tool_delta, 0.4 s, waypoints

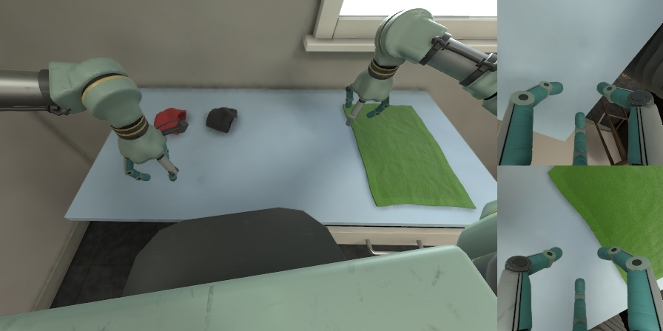R 331 417 471, 11 99 13, 36 9 -93, 62, tips 0 -39 147, 34 19 147, -34 19 147. L -228 433 275, -1 100 0, 86 1 -52, 60, tips 0 38 147, 33 -19 147, -33 -19 147. Base. Head -8 56. Camera 1365, 0 83 55, 100 0 0

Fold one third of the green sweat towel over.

R499500500500500500499t500499500i500500500m500500500 L499499500500500500499t500500500i500500500m500500500 B496491418 E499500
